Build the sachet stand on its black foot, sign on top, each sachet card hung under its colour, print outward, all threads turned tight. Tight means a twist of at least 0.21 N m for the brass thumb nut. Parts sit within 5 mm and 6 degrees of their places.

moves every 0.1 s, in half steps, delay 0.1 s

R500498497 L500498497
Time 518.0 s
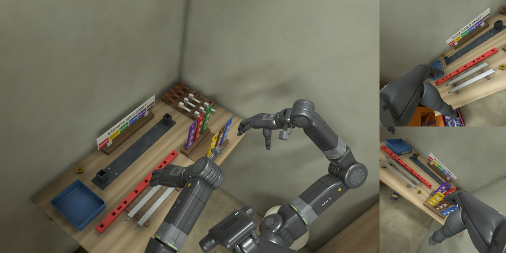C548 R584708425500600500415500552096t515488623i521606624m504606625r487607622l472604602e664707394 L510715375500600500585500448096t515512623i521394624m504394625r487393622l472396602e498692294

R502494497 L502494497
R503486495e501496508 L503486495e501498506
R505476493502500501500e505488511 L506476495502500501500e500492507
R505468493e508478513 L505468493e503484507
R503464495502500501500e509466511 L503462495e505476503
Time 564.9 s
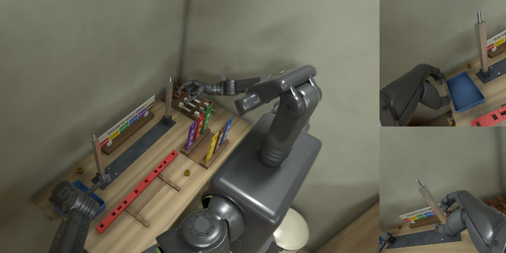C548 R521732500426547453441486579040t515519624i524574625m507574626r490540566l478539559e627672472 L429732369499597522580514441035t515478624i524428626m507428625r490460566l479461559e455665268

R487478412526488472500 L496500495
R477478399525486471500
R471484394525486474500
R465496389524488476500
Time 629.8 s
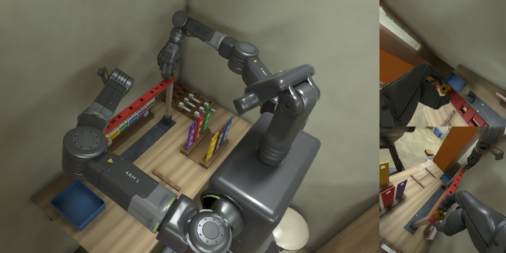C548 R503703505500600500455500411031t515524624i524570625m507570625r490541565l479539559e568657479 L440704418500600501583500556031t515476624i523430625m506430626r490460566l478461559e456645353

R501500498501502498500t500505500i500496500 L500500497500502500500t500495500
R502500497501506498500i500496500m500496500 L501500498498508499500i500504500m500506500
R502500497503514500500t500504500i500496500m500496500 L501498498498516499500t500499500i500504500m500501499
R502498497503536500500t500502499i500499500m499500500 L500498497500536500500t500495499i500501500m500503499
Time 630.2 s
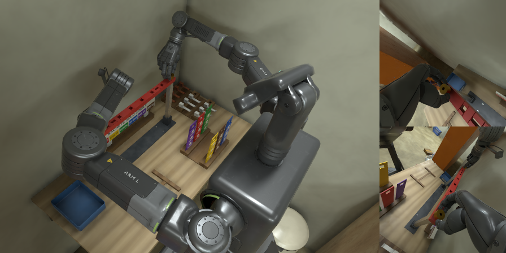C548 R503704505500600501451501413023t515528624i524567625m507565625r490541565l479539559e570657479 L440704418500600500586500551023t515473625i523435625m506435626r490460566l478461559e455645353

R502500497503572500500t501510497i499496499m499497499r500500499l500500499e594498519 L501498496500572500500t501489497i500503499m500506497r500500497l500499498
R502498497502600501500t502517495i499493498m499494497r500500497l500500497 L501498496500600500500t501485495i499505498m500507497l501500497
R502496494500608503500t503517495i498491497m500493497l501500497 L501498496500608500500t500487496r500500497l501499497
R499496494500606503500t504517495i498489497m500493498r500500497 L501498496502606501500t499489497r500500497l501499498e470496411
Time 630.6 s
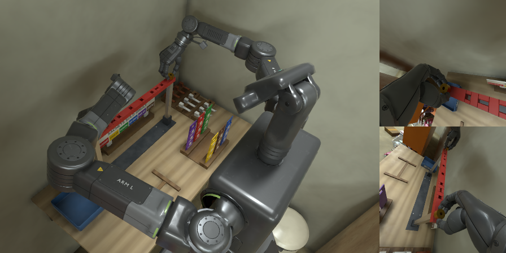C548 R504704505502600501410502456019t514531623i524567625m506563624r490541563l479539557e591657482 L440704418500600499600500493020t516471624i523435625m506435625r490460563l479461557e449643339

R499496494500600503500r500500497l501501498 L501496496503598500500t499487496i499506498m500507497r500500497l501499498
R498496496502592504500l500500498 L498496496501590498500t499485495i499507498m500508497r500500497l500500498
R498496496502588501500r500500497l500500498 L497498498501588498500t499483495i499508498m500509497r500500497l500500498e487508435
R500496497502586501500i499489497l500500498 L500498497501586498500l500500498
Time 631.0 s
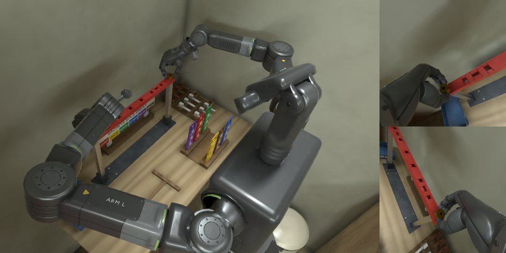C548 R503704505501600501402501520018t514531624i524567625m506562624r490540560l479539555e602654481 L440704418500600499574499433020t516470624i523435625m506436625r490460560l479460554e445644324

R500496497502584501500r500501497l500501498 L500496497501584498500r500499497l500499498e496498454
R500496497500584503500 L500496497501582498500l500499498
R500496497500582503500 L497496498503580500500
R498496499502580501500t504517495r499501498l500501498 L498498499503578500500r499499499l500499499
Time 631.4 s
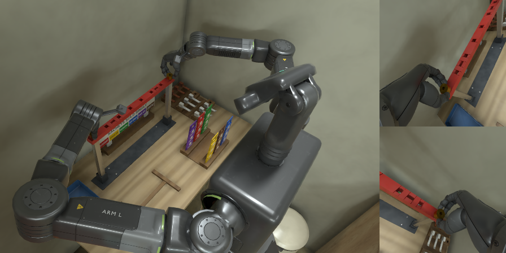C548 R504704505500600501428500570018t514531623i525566625m506562624r490541557l479540553e600653481 L440704418500600499526499403020t516470624i523436625m506436625r491459557l479459552e443645316

R498496499501580498500 L498498499500578500500
R500496497500584500500 L498496499500582500500e498562522
R501498498500586500500e428492498 L500498497500584500500t498489497i500504499m500506498r500499499e502572537
R501498498501592498500t504515496m500495498r500501500 L500498497500592500500
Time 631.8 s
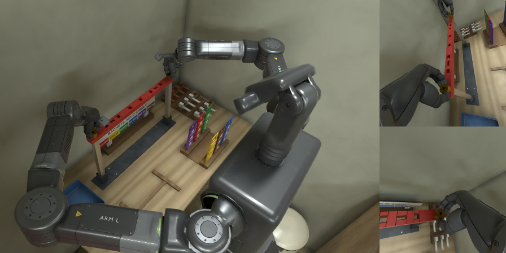C548 R503704505500600500478500597018t515531624i525567625m506562624r490542556l478541551e589652482 L439704418500600499471499404020t516471624i523435625m506436625r490458556l478458551e443656320

R501496498501604498500 L501498498500604500500r500499499
R501498498501610498500t504514496m500496498 L501498498500610500500t499487496i499505498m500507497
R502498497500612500500e400496476 L501498498500612500500t500485495i499506498m500508497
R502498497501586498500i498490497e420484476 L504498498500588500500t500483495i499507498m500509497
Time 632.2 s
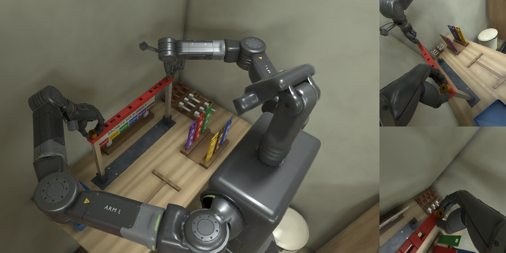C548 R503704505500600500549500587018t515531624i525566625m506562624r490543556l478541551e570652479 L439704418500600499414500449020t515471624i524436625m506435625r490457556l478458551e448660340

R502496497501544498500t505514496 L504496498500544500500
Lt499486496i499506499m500508497
Lt499489497i499504499m500507497
Rt504511497i498491498m500498499
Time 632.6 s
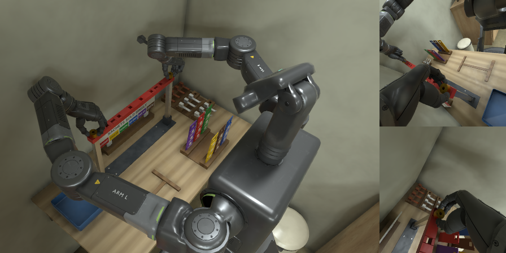C548 R503704505501600501565499576019t516531624i524567625m506562624r490543556l478541551e565651478 L440704418501600500406501466020t515470624i524435625m506435625r490457556l478458551e451659346

Rt503509498i498492498m500499500
Lt500489497m500506498
R501498498t501504499i499496499m500499500 Lt500495499i500502500m500503499
R501498498499498502500t500500499i501500500m500499500 L501496498500496503500t500501500i500500501m500500501
R503496500499472502500t500499500i501501500m500501500e524480506 L500496497500470503500i500499500m500499500
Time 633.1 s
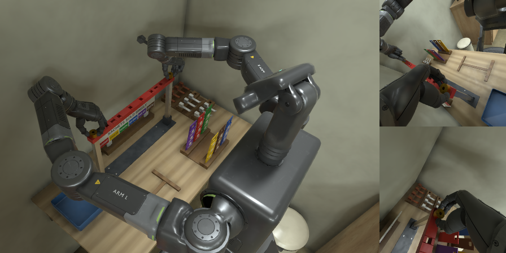C548 R503704505501600500564499576020t516530624i524567626m506562625r490543556l478541551e565651478 L440704418500600499406500466021t515471624i524435625m506435625r490457556l478458551e451659346

R501496498499432502500t500499500i500502500m500502500 L500496497502432501500t500501500i500498500m500498500e469504413
R501496498500404500500t500498500m500503499 L502498494502404501500t500502499i500497499m500498499
R501496496500394500500t500497500i500503500m500504500 L502496494503394500500t500503500i500497500m500497500
R502498497500398500500i500502500 L504498495503396500500
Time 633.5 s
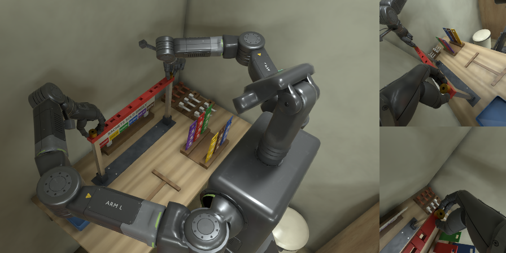C548 R503704505501600500521500598025t516527624i524569626m506565624r490543556l478541551e580648481 L439704418499600499433498426026t515473624i524432625m506432625r490457556l478458551e445659327

R501498498500404500500t500497500i500500499m500503500r500499502l500499501 L501498498503402500500m500498500r500501502l500501501
R501498498499410502500m500502500r500500504l500499503 L503498500503408500500r500502504l500502503e495466448
R500498500499414502500i500499500r500499503 L503498500503414500500t500501500r500501503l501502506
R501498498499418502500m500501501 L502498497501418498500r500501506l500501504
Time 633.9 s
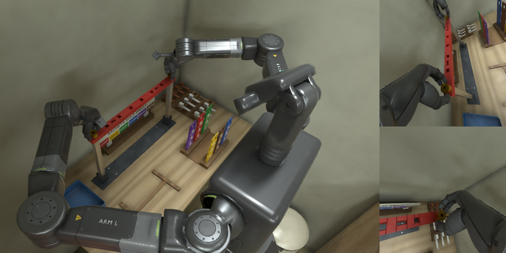C548 R503704505501600500456500590030t516524624i524570625m506568624r490542559l478540553e595649482 L439704418499600500493500400030t515476624i524431625m506430625r490459559l478459553e443653316

R501498498500418500500r500500502l501498503 L502498497501416498500i500499500e502482504
R501498498500416500500t499500500m501501501r500500502l501498503 L501498498501416498500r500501504l500500502
R501496498499414502500l501498503 L500496500502414501500r500500502
R500496500499416502500r500500502l500500502 L500498500502414501500r500500502
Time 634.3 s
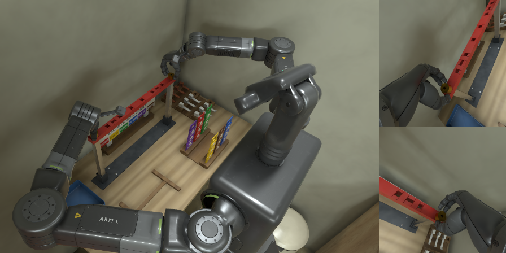C548 R503704505501600500414501551030t515524624i524570625m506569625r490542561l479538556e602651481 L440704418500600500549500413031t515476624i524430625m506430625r490460564l478460557e443650319

R500498500499418502500r500500502 L501498498502414501500r500500502l501500501
R500498497500416500500r500500502l500500501 L500498497500414500500e511492567
R501498496500410500500r500500502l501500502 L500498497500412500500l500500501
R501496496500406500500e438528502 L500498497500406500500
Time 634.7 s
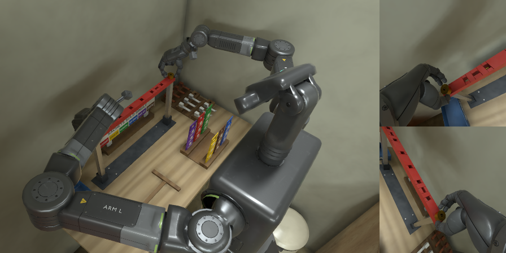C548 R504704505501600500400501495030t515524624i524570625m507569625r490542563l478538558e598655482 L440704418499600500590501456031t515476624i524430625m506430625r490460566l479460558e445649331

R501496496499400502500r500499501 L502498497501400498500l500501501e527500589
R501498496499394502500r500499501l500501501 L502500497501396498500
R498498496500392503500 L502500497500394500500e542494593
R499500494500404500500r500499501 L502502497498406499500e543478581
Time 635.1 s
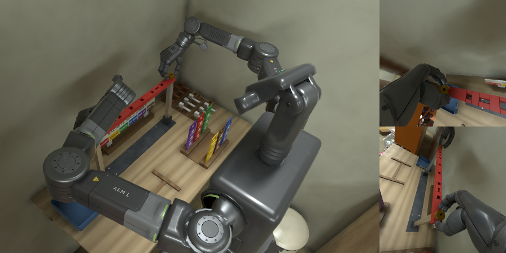C548 R504704505500600499427499431030t515524624i524570625m507569625r490541565l479539560e579658481 L440704418499600501597501523031t515476624i524430625m506430625r490460566l478461559e452650348

R501494493501440498500 L502496497500442500500
L501494496500478500500
hold
L502496497500500500500
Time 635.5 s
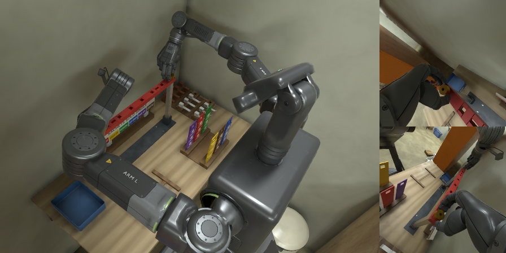C548 R503704505500600499456500410030t515524624i524570625m507569625r490540566l479539560e568657479 L440704418499600500583501555031t515476624i524430625m506430625r490460566l478461559e455647354

hold
L500500497
R498498499
R500500497
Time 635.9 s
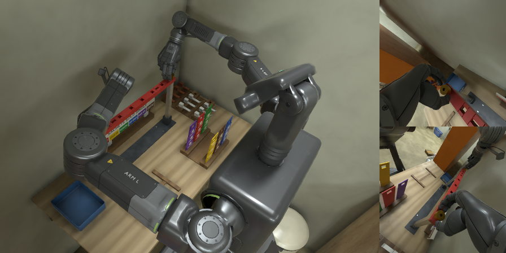C548 R503704505500600500455500411030t515524624i524570625m507569625r490540566l479539560e568657478 L440704418499600500583501555031t515476624i524430625m506430625r490460566l478461559e456647354

hold
R502498497
hold
hold
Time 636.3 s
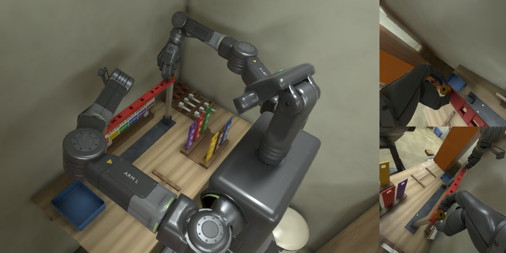C548 R503704505500600500455500411030t515524624i524570625m507569625r490540566l479539560e568657478 L440704418499600500583501555031t515476624i524430625m506430625r490460566l478461559e456647354

R499496494i499499500m500498500 Li500501500m500501500e503490502
R499496494502502501500t500504500i499495500m500495500 L500498497501504498500t500496500i500505500m500505500
R501496493500512503500m500495500 L501498498501512498500e501478498
R502496494500526503500t500504500i500495500m500495500 L501498496501526498500t500496500i500505500m500505500
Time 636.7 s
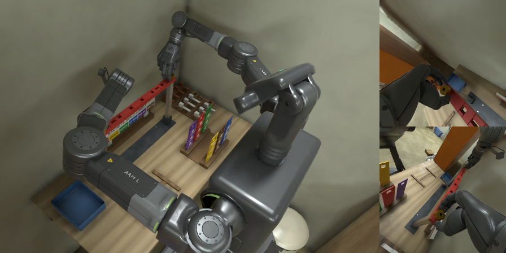C548 R503704505500600500454500411026t515526624i523567625m507566626r490540566l479539560e570657479 L440704418500600500584500554027t515475624i524433625m506432626r490460566l478461559e456645353

R502496497502560501500t500499500i500499500m500499500e578500520 L501498496500560500500t500499500i500503500m500504500
R502498497501594498500t501507499i500496499m499497499r500500499l500500499 L501498496500594500500t501496499m500503498r500500499
R504496495500610500500t502514496i499493498m499494497r500500497l500500497 L501498496500608500500t501492498i499503499m500503498r500500497l501500497
R502496494500608503500t503520494i499490497m499492496l501500497e602486506 L499498494500606500500t500488497i499504498m500503498
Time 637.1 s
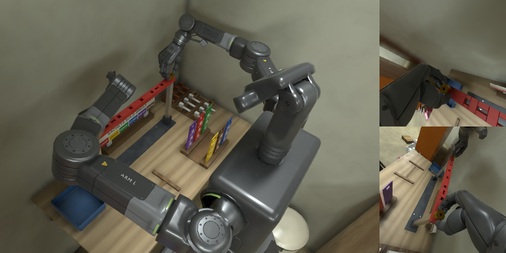C548 R503704505501600501418501442022t514527624i524565626m506563625r490540565l479539560e590657482 L440704418500600500600500509023t516473624i524436626m506436625r490460566l478461559e450641341

R499496494500600503500r500500497 L498496496502598501500t500487497i499506498m500505499r500500497
R498496496500590503500i498488496m500492497r500500497l501501497 L498496496503590500500t500486496i499507498m500506498r500500497l501499497
R497496498500586503500t504518495 L500496497501586498500t500485496i499508498m500507498
R500496497499586502500r500500497 L498498499501584498500t500483495i499509497m500508497r500500497e490510441
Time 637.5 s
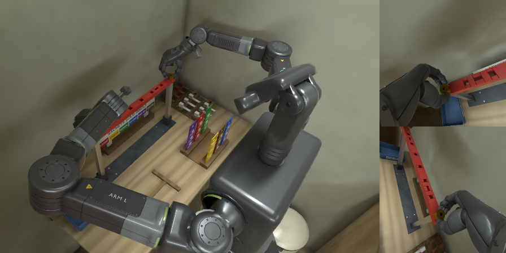C548 R503704505500600501400500506019t514529624i524565625m506561624r490540561l479540556e602654481 L440704418500600500583500445021t516471624i524436625m506436625r490460562l479461555e445643325

R500496497499584502500t504516495i498490497m500494498r500501497l500500498 L498496499503584500500r500500497l500500498
R500496497500584500500l500500498 L500496497503584500500t500482494i498511497m500509496l500500498
R500496497500582500500m500495498r500501497l500500498 L500496497502580501500i498510497r500499497l500500498
R500496497500582500500t503515496l500501498 L498496499500578500500
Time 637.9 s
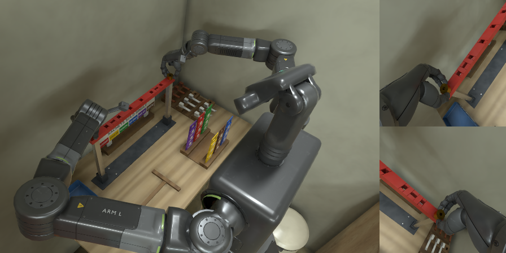C548 R503704505500600500420500560019t514529624i524565625m506561624r490541558l479540553e601652481 L440704418500600500538500408020t515471624i524436625m506436625r490460559l479460553e443646316

R501496498500580500500 L498496499500578500500t500482495m499508497l500499499
R501496498500582500500t503514496i499491497m500496498r499501499 L498496499501580498500t500484496i499508498r499499499e499550512
R500496497501584498500m500496499l500501499 L500496497502584501500t499487496i499507498m500506498l500499499e501572528
R500496497501590498500t503513497r500502499 L500498497502590501500r499499499l500499499
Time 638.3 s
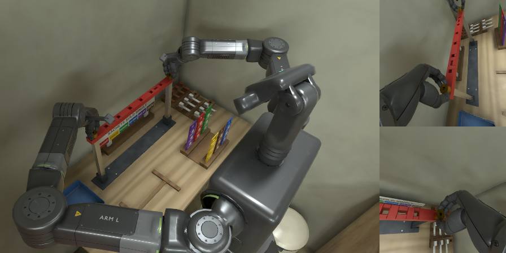C548 R503704505499600500464500593019t515529624i524565625m506561624r490542556l478541552e591651482 L440704418501600500485500401020t515471624i524436625m506436625r490459557l479459552e443655318

R500496497501600498500 L500498497500602500500t499489497i499507498r500498499
R501496498500608500500 L501498498500608500500t500488497
R502498497498612499500e396502478 L503498500502612501500t500486496i499508498m500507498
R504498495498600499500t503512497i498492498m500497499 L504498498502600501500t500483495i498509498m500508497
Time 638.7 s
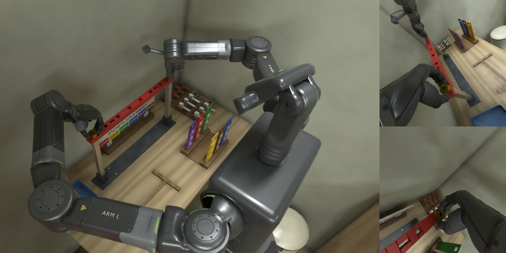C548 R503704505499600500533500595019t515529624i524565625m506561625r490543556l478542551e572652480 L439704418501600500425501434021t515472624i524436625m506436625r490457556l478458551e447661337

R504496495500560497500e442486483 L502496497500560500500
R504496495500524497500 L504496495499524502500
Rt503509498i499493498m500498499 Lt501487497i499506498m499506498
Rt502507498m500499499 Lt500490497i499505498m500505498
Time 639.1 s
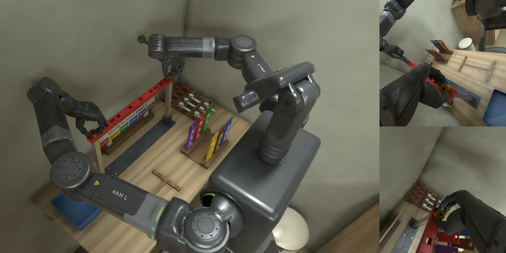C548 R503704505500600500564500577020t515529624i524565626m506561625r490543556l478542551e566650478 L440704419501600501406501466020t514472624i524437626m507436625r490457556l478458551e451659346

R501496496500500500500i499494498 Lt500491498
Li499504499m500504499
Rt502509498i499493499 Lt501490498
Rt501506499i499495499 Lt501493498i500503499m500503499
R500496500500498500500t500501500i500499500m500499500 L500498497499498502500t500499500i500501500m500501500
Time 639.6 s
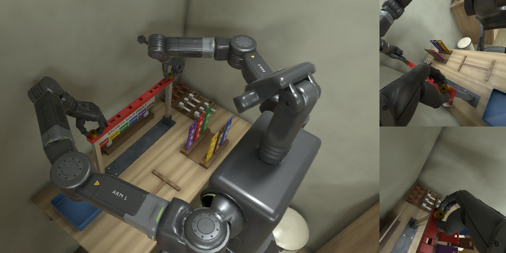C548 R503704505500600500564500576020t515528624i524565626m506562625r490543556l478542551e566650478 L440704418500600500406500466021t514472624i524436625m506435626r490457556l478458551e451659346

R500496500500486500500t500499500i500501500m500501500 L500498497499484502500t500501500i500500499m501500500
R500496500502448501500t500499500i500502500m500502500 L500498497499446502500t500502500i500499500m500499500
R501496498502414501500t500498500i500502500m500503500e572470518 L499498494499412502500t500502500i500498500m500498500e465506395
R502496497500396500500t500498500i500503500m500503500 L501496493502396501500t500502499i500497500m500497499
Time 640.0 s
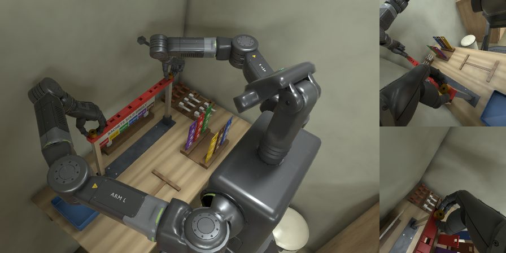C548 R503704506500600500545500589024t515526624i524567626m506563625r490543556l478542551e573648480 L439704419499600499417499445024t514474624i524435625m507434626r490457556l478458551e447660335

R504496495500396500500t500497500m500503500 L503496492503396500500t500502500i500496500m500497499
R502496497500402500500 L502496497503400500500m500497499
R500498500499408502500t500499500m500504500r500499502l500499501 L503498500503408500500i500499500m500499500
R500500500499412502500r500498506l501498505 L502500501503410500500t501500500i500499500m500499500r500502504l500501504e496462459
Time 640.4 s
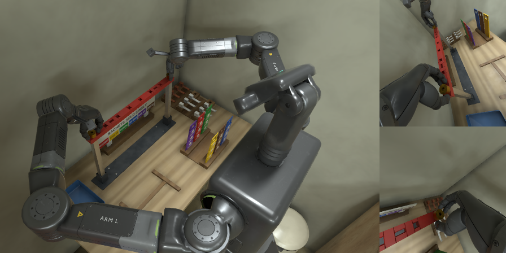C548 R503704505500600500476500597030t515524624i524569626m506567625r490543556l478542551e591648482 L439704418499600499473499404030t514476624i524431625m507430625r490457556l478458551e443657318

R500500500500414500500r500499505l500499504 L503500500503414500500r500501504l500501503
R501498498500414500500r500499503l500499503e533508500 L502498497500414500500r500501503e500478497
R501496498499416502500r500500502l500500502 L502496497500414500500r500503504l501501504
R501496498500416503500 L501498498500414500500r500502504l501501504
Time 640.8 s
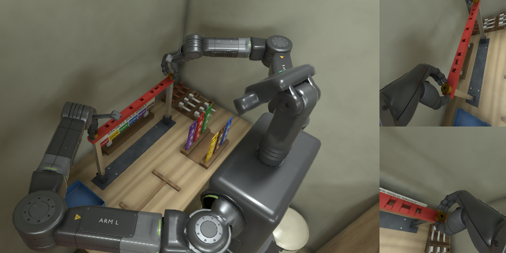C548 R503704505501600500425501566031t515523624i524569626m506569625r490541561l478540555e601650481 L440704418499600499532499405031t515476624i524431625m507430625r490458560l478459554e443652317

R501498498500416503500r500500502 L500498500502414501500l500500503
R501498498500416500500r500500502l500500502 L498498499502416501500r500500502l500500502
R500498500500416500500 L500496497502416501500r500500502l500500502e510490559
R500498497502412501500r499500502e462532503 L500498497500412500500r500500502
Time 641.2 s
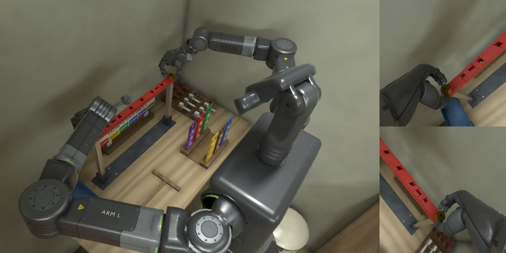C548 R503704505500600500401500514031t515524624i524569626m506569625r490541563l478540557e601653481 L440704418500600500579500438031t515476624i524431625m507430625r490460564l478460558e444651326

R501496496502406501500l501500501 L500496497500406500500
R501498496500400500500 L501500498500402500500l501501501
R500496497500396500500r500499501 L502500497500396500500e531500590
R499498494500392500500l500499501 L502500497500392500500e542488596
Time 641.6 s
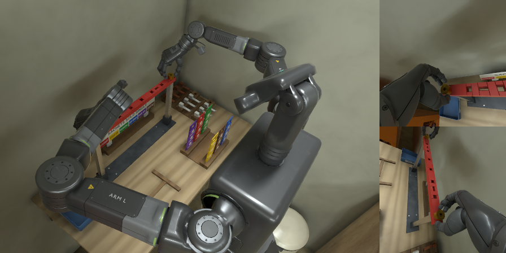C548 R503704506500600500413500451031t515524624i524569626m506569625r490541565l479540559e587658482 L440704418499600500600501499031t515476624i524431625m507430625r490460565l479461560e449651342

R499498494500396500500e367492473 L502498497500398500500e544468590
R501496493500430500500r500500501 L502498497500430500500e535474560
R502492494 Lr500499501
R505496496503494500500 L502498494
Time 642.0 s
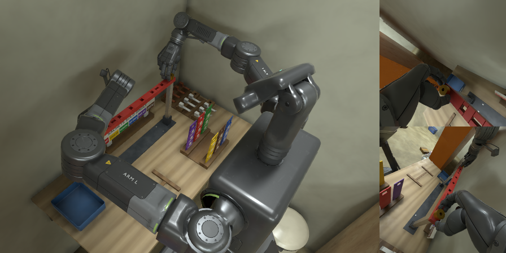C548 R503704505499600499455498411031t515524624i524570626m506569625r490540566l478539559e569656479 L439704419499600500583501555031t515476624i524431625m507430625r490460566l479461560e456646354

hold
R502496497
R500496497501500498500
hold
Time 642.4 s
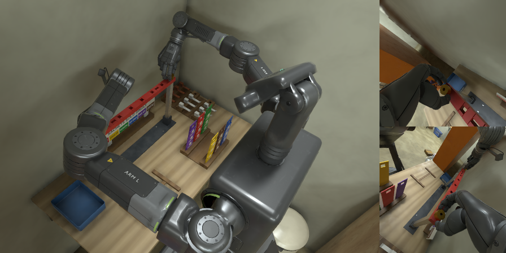C548 R503704505499600500455499411031t515524624i524570626m506569625r490540566l478539560e569656479 L440704418499600500583501555031t515476624i524431625m507430625r490460566l479461560e456646354

hold
Rt500505500i500493499m500496500 Lt500496500i500505500m500505500
R502498497501504498500 L502498497501502498500
R501498496501512498500t500505500m500496500 L502498497501512498500t500496500i500505500
